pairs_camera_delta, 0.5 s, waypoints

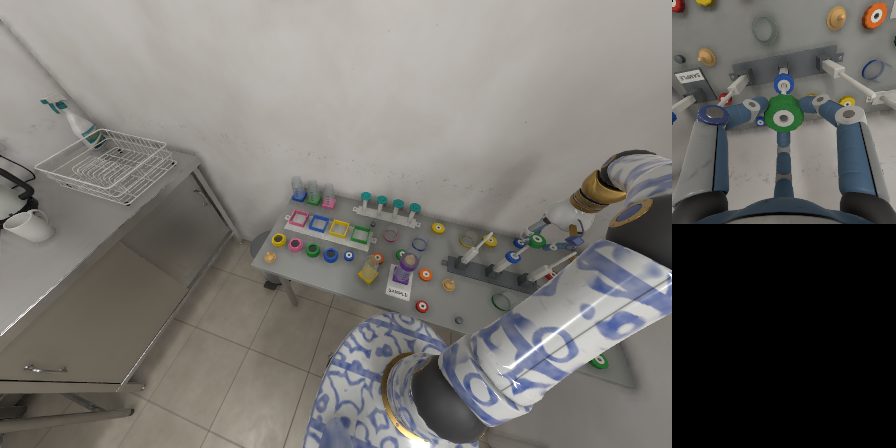R 574 43 639, 0 60 80, -53 -68 50, 41, tips 0 -29 146, 24 14 146, -26 14 146. Base. Camera 1592, 0 -59 -80

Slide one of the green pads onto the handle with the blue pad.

position x=+0 y=+39 z=+54 grip=-15 thumb thumb_x=+0 thumb_y=+9 thumb_z=-3 index index_x=-10 index_y=-7 index_z=-4 middle middle_x=+11 middle_y=-6 middle_z=-4 | base forward=+0 left=+0 turn_left=+0.0
